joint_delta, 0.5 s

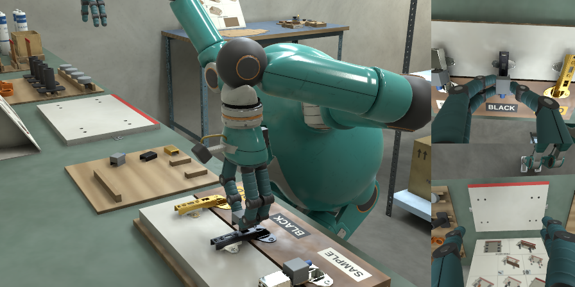R joints 28 147 13 60 -41 115 89, 422 -439 291, 0 0 -100, 0 100 0, 126, tips 0 -75 146, 12 74 147, -12 74 147. L joints 124 102 -73 90 -76 106 -73, 488 468 77, 0 2 -100, -2 -100 -2, 19, tips 0 18 145, 12 -18 146, -12 -18 146. Torso joints 302. Base. Camera 867 1034 447, -47 -81 -35, -86 51 -2

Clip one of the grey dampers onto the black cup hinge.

L489505496507500486499485t500490496i500509497m500510497 B500500500
